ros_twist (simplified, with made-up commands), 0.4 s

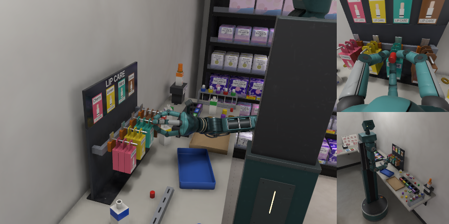R -111 465 231, -23 97 -2, 84 19 -50, 19, tips 0 -17 153, 16 9 152, -16 9 152. Base. Camera -1019 153 708, 88 26 -41, 30 -95 5

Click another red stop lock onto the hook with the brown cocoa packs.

twist: {linear: {x: 0.000, y: 0.000, z: 0.000}, angular: {x: 0.00, y: 0.00, z: 0.00}}
gripper: {position: 0.029}
thumb: {thumb_x: 0.000, thumb_y: -0.015, thumb_z: -0.002}
index: {index_x: 0.007, index_y: 0.004, index_z: 0.000}
middle: {middle_x: -0.006, middle_y: 0.003, middle_z: 0.000}
cmd_vel: {linear: {x: 0.000, y: 0.000}, angular: {z: 0.000}}
